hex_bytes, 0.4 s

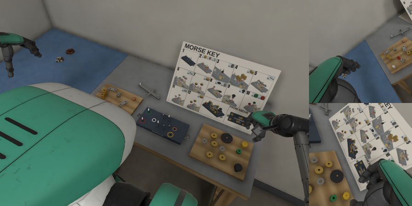R 366 699 445, 0 100 0, -17 0 99, 25, tips 15 19 124, 15 74 125, 6 44 74, -10 40 66, -21 39 60. L -437 491 584, 0 100 0, -44 0 -90, 96, tips 15 12 123, 21 -106 124, 4 -106 125, -13 -107 122, -28 -104 102. Base. Camera 849, 0 77 64, 100 -1 0

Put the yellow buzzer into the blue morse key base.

762886A298058057E4BD7800800800800800800800800800800800800800800800800800800800800800000800800800800800800800800800800800800800800800800800800
